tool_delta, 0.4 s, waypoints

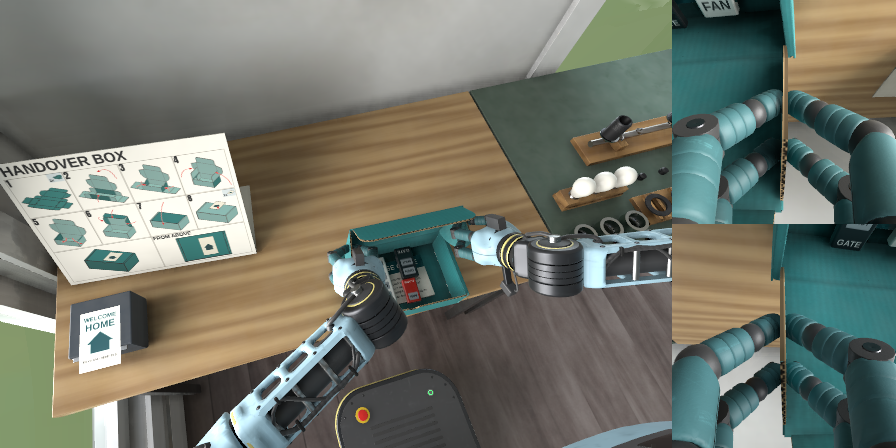R 263 650 288, -22 78 58, -93 1 -37, 0, tips 19 -7 131, 19 6 130, -19 6 131, -19 -7 130. L 40 650 232, -8 78 62, -99 -1 -12, 0, tips 18 7 130, 19 -6 130, -19 -7 130, -19 6 130. Base. Camera 1607, 2 91 42, 100 -2 0

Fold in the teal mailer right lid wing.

R560516506516436521500t500520489i500472481m500470480r500526483 L561486506484437479500t500481488i500527482m500528481r500473482 B500500500
